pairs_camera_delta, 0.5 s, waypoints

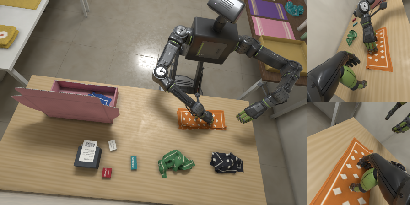R 334 113 1165, -10 43 90, 99 9 7, 66, tips 15 6 124, 21 87 126, 4 87 125, -13 88 121, -28 90 109. L 552 74 1047, -10 42 90, 86 -42 29, 60, tips 15 -9 124, 21 -84 126, 4 -84 126, -13 -85 122, -27 -83 111. Base. Camera 1082, 10 -42 -90

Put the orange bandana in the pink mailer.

R: position x=+0 y=+2 z=+4 rotation rx=+0.1 ry=-0.2 rz=+0.1 grip=-1 thumb thumb_x=+0 thumb_y=+0 thumb_z=+0 index index_x=+0 index_y=+0 index_z=+0 middle middle_x=+0 middle_y=+0 middle_z=+0 ring ring_x=+0 ring_y=+0 ring_z=+0 little little_x=+1 little_y=+0 little_z=+0 | L: position x=+0 y=+0 z=+0 grip=-1 thumb thumb_x=+0 thumb_y=+1 thumb_z=+0 index index_x=+0 index_y=+0 index_z=+0 middle middle_x=+0 middle_y=+0 middle_z=+0 little little_x=-1 little_y=-4 little_z=-1 | base forward=+0 left=+0 turn_left=+0.0
